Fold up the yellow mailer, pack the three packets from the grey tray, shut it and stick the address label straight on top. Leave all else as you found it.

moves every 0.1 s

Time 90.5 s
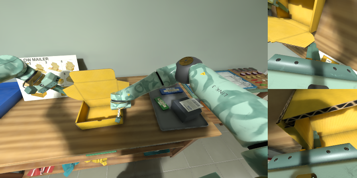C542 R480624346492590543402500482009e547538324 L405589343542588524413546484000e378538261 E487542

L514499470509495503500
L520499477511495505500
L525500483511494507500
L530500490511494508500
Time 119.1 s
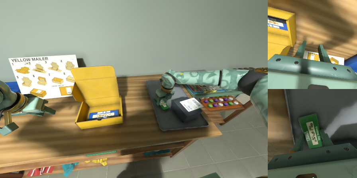C542 R548624356500600499592500539051e602543314 L399591313494594533402500482040e367534231 E487542

R500499499501500500497
hold
hold
R500500500
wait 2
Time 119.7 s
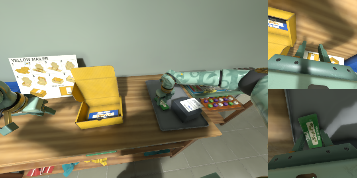C542 R548624356500600500592500539051e602543314 L399591313494594533402500482040e367534231 E487542

R500476500
R500452499
R498440498500498500500
R493444495499495500500
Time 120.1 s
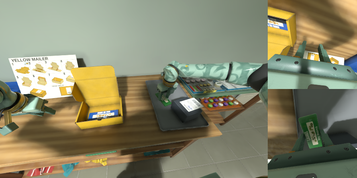C542 R548609356500600501592500540051e604536313 L399591313494594534402500482040e367534232 E487542

R479459486499486500500
R464475477500476499500
R455488471500470499500
R452495469499468500500
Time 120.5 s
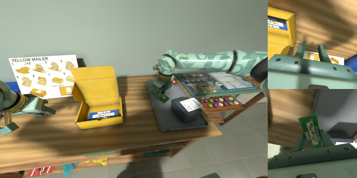C542 R536597348501600501576499565051e599529315 L399591313494594533402500482040e367534232 E487542

R452499469499467500500
R452500469500467500500e467493514
R451500469500467501500e462494514
R451500469499468501500e462494512
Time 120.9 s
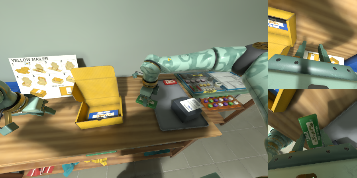C542 R518597336501600500542499591051e585527321 L399591313494594533402500482040e367534232 E487542

R452499470499468501500e457498511
R451498470500468501500e454498509
R449500473500473500500e451498506
R447499479500480500500
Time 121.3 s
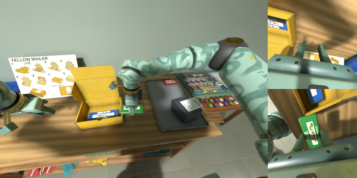C542 R495596322501600500493500600051e566525324 L399591313494594533402500482040e367534231 E487543

R444499485500489501500
R443501490500496501500
R443500495
R443500498
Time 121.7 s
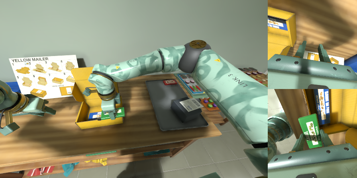C542 R472597317501600500483500598051e542527322 L399591313494594533402500482040e367534232 E487542

R449500510
R458504524500501501500
R475518533
R489534533
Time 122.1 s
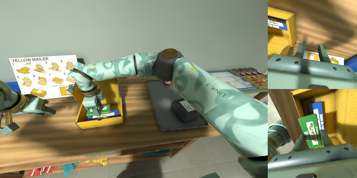C542 R454600324501600499483501598051e525531316 L399591313494594533402500482040e367534232 E487542

R498547522
R501550510
R502535503
hold
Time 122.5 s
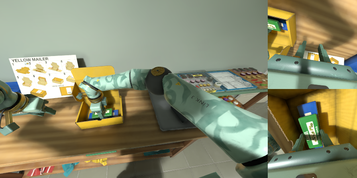C542 R453618329500600499483501599051e521543314 L399591313494594533402500482040e367534232 E487542

R501501501
hold
hold
R501502500
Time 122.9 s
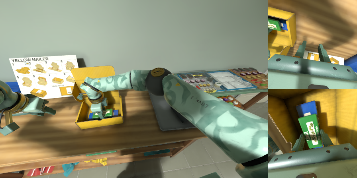C542 R453618329500600500483500599051e521544314 L399591313494594533402500482040e367534232 E487542

R501504500
R501505500
R500506500
R500506499
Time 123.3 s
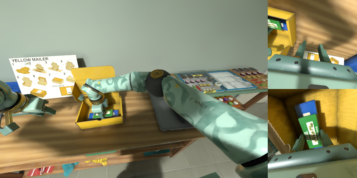C542 R453621330500600500483500599051e521545314 L399591313494594533402500482040e367534232 E487542

R500499500
R500499499
hold
hold
hold
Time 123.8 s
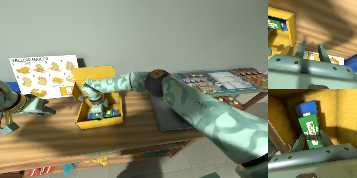C542 R453621329500600500483500599051e521545314 L399591313494594533402500483040e367534232 E487542

hold
R501500500500500500516
hold
R500499500
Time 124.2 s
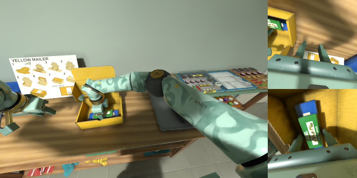C542 R453621330500600500483500599067e521545314 L399591313494594533402500483040e367534232 E487542

R500485499
R500463499
R501450494
R503449485500499500500
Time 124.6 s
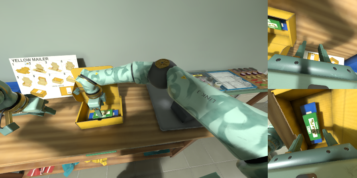C542 R453606328500600500483500599067e523537315 L399591313494594533402500483040e367534232 E487542

R510461474500500500500
R520477466500502499500
R534490471500505499500
R547497486499507500500
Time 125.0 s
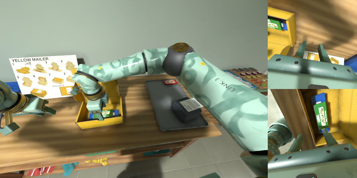C542 R464597317500600501487499599067e533527319 L399591313494594534402500483040e367534232 E487542

R555500499499509500500
R557500504499509500500
R556500506499509499500
R556499507499509499500
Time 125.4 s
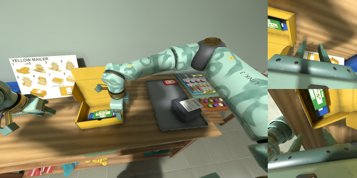C542 R487597319500600500500500600067e555525324 L399591313494594534402500483040e367534232 E487542

R556499509500510499500
R556498512500509499503
R555496514500509499500
R555496515499509499500
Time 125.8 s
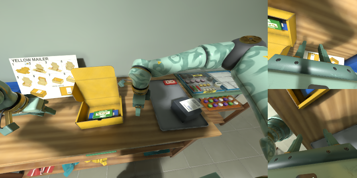C542 R509595325500600501513499599070e577524322 L399591313494594534402500483040e367534232 E487542

R554496515499510499500
R555496516500510500500
R555495516500509500500
R555495516500509499500
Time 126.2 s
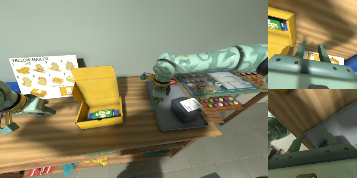C542 R531593332499600500526500596070e598524314 L399591313494594534402500483040e367534232 E487542

R554496516500509499500
R554496516500509499500
R555495515500510499500
R555495515500510499500
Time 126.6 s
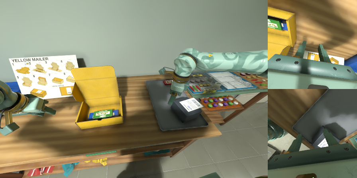C542 R551592338500600500538500593070e614525303 L399591313494594534402500483040e367534232 E487542

R541497511500507499500
R520499505
R505500502
hold
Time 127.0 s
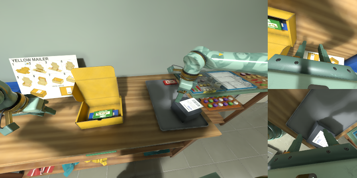C542 R561591342500600500543500590070e619526298 L399591313494594533402500482040e367534232 E487542

hold
hold
B500499501
B498496508
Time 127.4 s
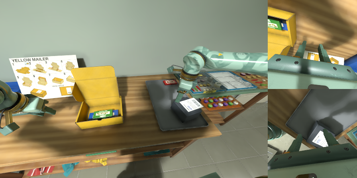C542 R561591342500600500543500590070e619526299 L399591313494594533402500483040e367534232 E487542

B496491520
B494484533
B492478546
B489472557
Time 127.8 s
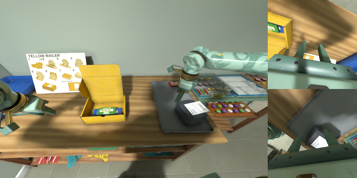C542 R561591342501600500543500590070e619526299 L399591313494594533402500483040e367534232 E487542

B488468566
B487465572
B487463577
B487461579
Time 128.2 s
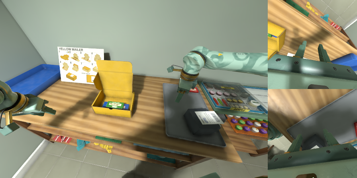C542 R561591342501600500543500590070e620526296 L399591313494594534402500483040e365534236 E487542

B487461579
B487464575
B488467568
B489471561
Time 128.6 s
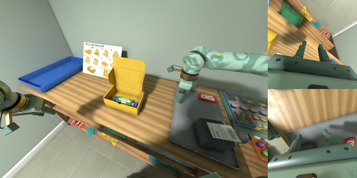C542 R561591342501600500543500590070e619526297 L399591313494594534402500483040e366534235 E487542

B491475551
B493481539
B495488525
B497495512
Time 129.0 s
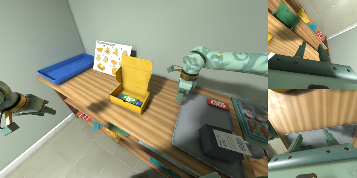C542 R561591342500600500543500590070e619526298 L399591313494594534402500483040e366534232 E487542

hold
hold
hold
hold
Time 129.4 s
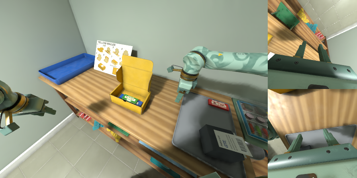C542 R561591342501600500543500590070e619526299 L399591313494594533402500483040e367534232 E487542

hold
R521501503
R543503508
R554504510
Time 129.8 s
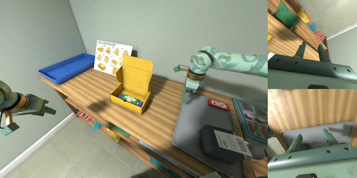C542 R572592344500600500543500590070e623528294 L399591313494594534402500483040e367534232 E487542

R553504509
R552503509
R553503510500501499500
R553504510
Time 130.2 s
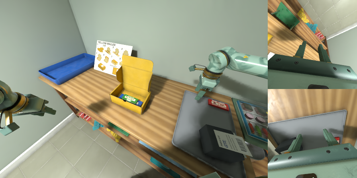C542 R594593349500600500544500590070e629532286 L399591313494594534402500483040e367534232 E487542

R553504509
R553504509
R553504510
R552504510500500500500
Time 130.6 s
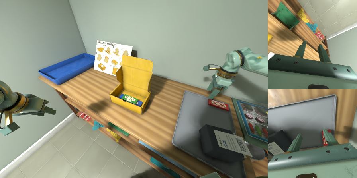C542 R616595353500600500544500590070e631534282 L399591313494594534402500483040e367534232 E487542

R553504510500501500503
R553505509e497497507
R552507508e494497510
R551511504501500499500e494502511
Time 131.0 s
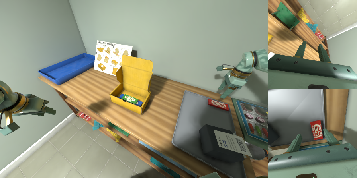C542 R638598357499600500545501589073e630534285 L399591313494594534402500483040e367534232 E487542

R547515500
R530511499
R512504500
hold
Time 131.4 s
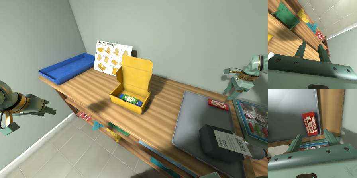C542 R648602357499600500545500589073e628536288 L399591313494594533402500482040e367534232 E487542

hold
hold
hold
R499500500
R499500501
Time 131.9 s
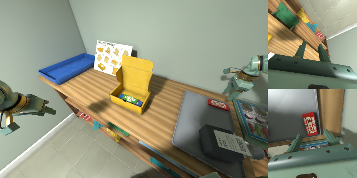C542 R648602357500600500545500589073e628536288 L399591313494594533402500482040e367534232 E487542

hold
R500500500
hold
hold
R493517499500501500497
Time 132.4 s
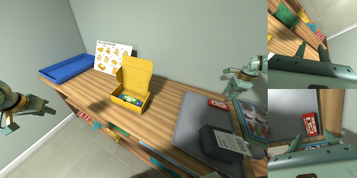C542 R648602358500600500545500589071e628536288 L399591313494594534402500483040e367534232 E487542

R487535498
R488545499500501500500
R493543500
R497533499
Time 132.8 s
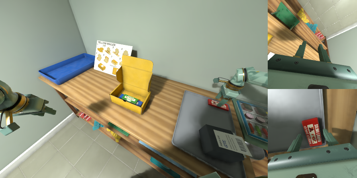C542 R643621357500600500546500589070e627541290 L399591313494594533402500483040e367534232 E487542

R500520499
R501511500501500500497
R500506500
R499504499
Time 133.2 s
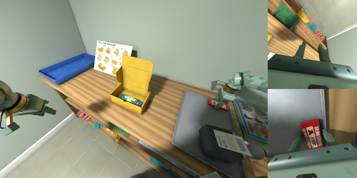C542 R644624357500600501546499589067e626543292 L399592313494594534402500482040e367534232 E487542

hold
hold
hold
hold
R500503500498500501497
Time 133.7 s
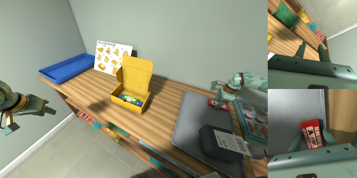C542 R644625357501600502546498589067e626543291 L399592313494594534402500482040e367534232 E487542

R500503501
R500503500498500501497
hold
R500500499500500501497
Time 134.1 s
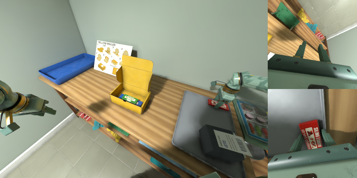C542 R644626357500600500546500589060e625543292 L399591313494594533402500483040e367534232 E487542

hold
R500499499500500500497
hold
R500500500500500500497
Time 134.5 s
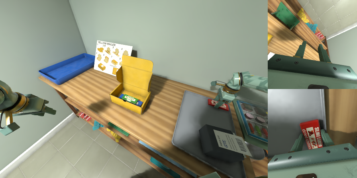C542 R644625357500600500546500589054e625543292 L399591313494594533402500482040e367534232 E487542

hold
R500500500500500500497
hold
hold
R500500499
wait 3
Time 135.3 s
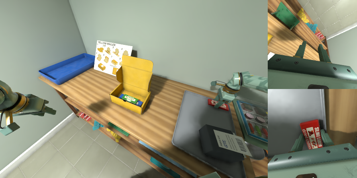C542 R644625358500600500546500589054e625543292 L399591313494594533402500482040e367534232 E487542

R500477500
R500453499
R498441499
R492444498
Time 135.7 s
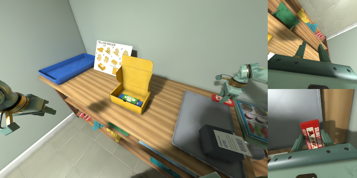C542 R644610357500600501546499589054e628538288 L399591313494594534402500482040e367534232 E487542

R476459496
R459474492
R448487490499499500500
R444495489
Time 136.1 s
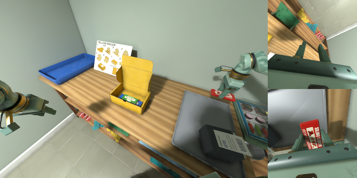C542 R629598355500600501546499589054e631536282 L399591313494594533402500482040e367534232 E487542

R442499489
R441499489
R442499489e498496506
R442499489e496493510
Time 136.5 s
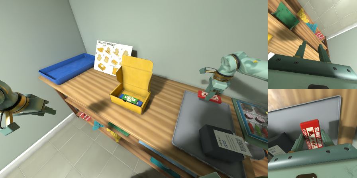C542 R606598350501600500546499589054e631536282 L399591313494594533402500482040e367534232 E487542

R441499489500499501500e493493513
R441499489e491493517
R441499489
R442499489
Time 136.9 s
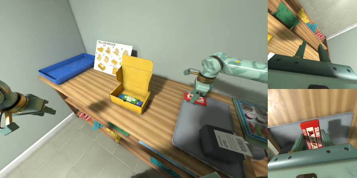C542 R582597345501600500545499589054e627532288 L399591313494594533402500482040e367534232 E487542

R442500488
R442500488
R442499489
R441499489500499501500
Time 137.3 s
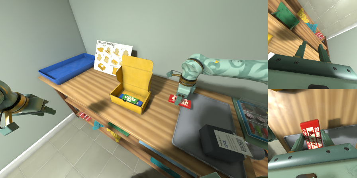C542 R559597340501600500545499589054e618530300 L399591313494594533402500482040e367534232 E487542

R441500488e467493531
R442500488
R442499488
R442499490
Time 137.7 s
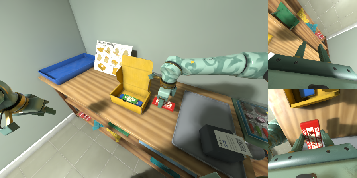C542 R535597335501600501544499590054e603528313 L399591313494594533402500482040e367534232 E487542

R442499496
R443499504
R445499514
R447500522
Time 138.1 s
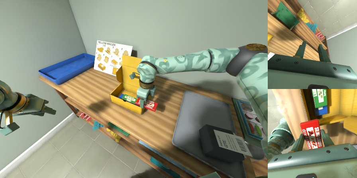C542 R512597336501600500544499590054e582528322 L399591313494594533402500482040e367534232 E487542

R448500527500499501500
R450500530
R455499534
R465501538
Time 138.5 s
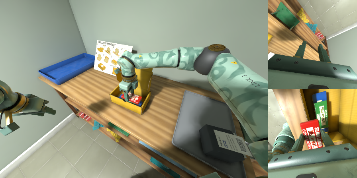C542 R491597348501600500544500590054e559530325 L399591313494594533402500482040e367534232 E487542

R486509542
R506520542
R512537528
R507546512
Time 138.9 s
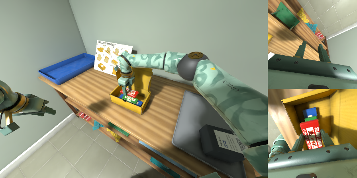C542 R489606363500600500544500590054e549537324 L399591313494594533402500482040e367534232 E487542

R501534503
hold
hold
R501499499
